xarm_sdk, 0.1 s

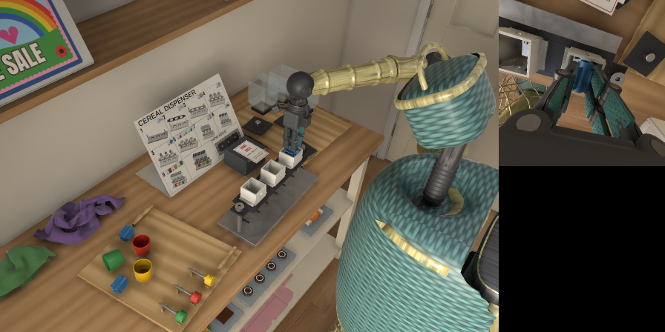R 566 -323 201, 1 1 -100, 0 -100 -1, 22. Base. Camera -26 795 1229, 42 -61 -67, -81 -59 3
arm.set_servo_cartesian([565.7, -322.8, 200.7, -179.5, -0.4, 0.0])
arm.set_gripper_position(168)
base.move(0.0, 0.0, 0.0)

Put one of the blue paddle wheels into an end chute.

arm.set_servo_cartesian([565.9, -323.1, 198.1, -179.5, -0.4, 0.1])
arm.set_gripper_position(2)
base.move(0.1, 0.0, 0.0)
